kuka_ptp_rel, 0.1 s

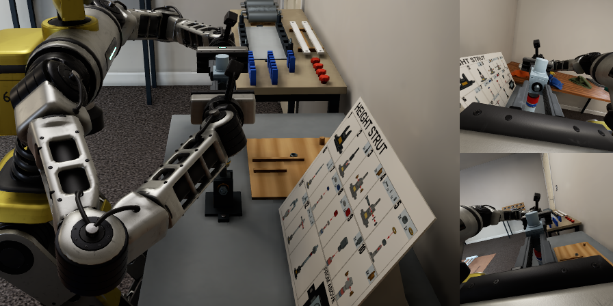R joints 39 63 -45 131 -35 33 -69, 323 -43 291, 1 100 0, 100 -1 0, 16. L joints 56 65 -65 130 -21 30 -83, 325 34 290, -1 -100 0, -100 1 0, 28. Torso joints 335. Base. Camera 308 -1038 669, 3 89 -46, 100 -3 0

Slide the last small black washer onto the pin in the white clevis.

R: GRIP(0.2)
L: GRIP(34.3)
